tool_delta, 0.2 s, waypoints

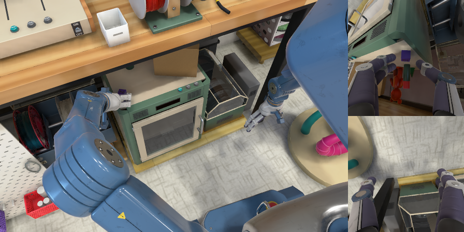R 368 965 607, 0 100 0, -95 0 -31, 126, tips 0 -75 146, 12 74 147, -12 74 147. L -199 736 565, 11 72 68, -99 0 16, 42, tips 0 30 145, 12 -29 146, -12 -29 147. Camera 1248, -1 83 55, 100 1 0

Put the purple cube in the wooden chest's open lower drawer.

R500500500500500500500 L498500507500500500501t500500500i500500500m500500500
